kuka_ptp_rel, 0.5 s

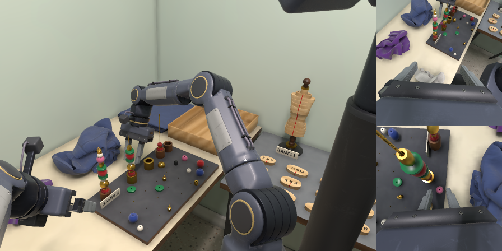R joints 36 49 13 55 -5 78 63, 543 -425 846, 0 42 -91, 100 0 0, 35. L joints -6 21 23 104 8 39 -56, 441 -32 1028, 18 -63 -76, -96 -27 0, 110. Torso joints 458. Camera 35 284 1489, 33 -80 -51, -91 -40 3

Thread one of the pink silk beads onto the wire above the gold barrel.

R: PTP_REL {A1 -0.15, A2 1.94, A3 -0.42, A4 2.27, A5 -0.13, A6 -3.93, A7 -0.47}
R: GRIP(16.3)
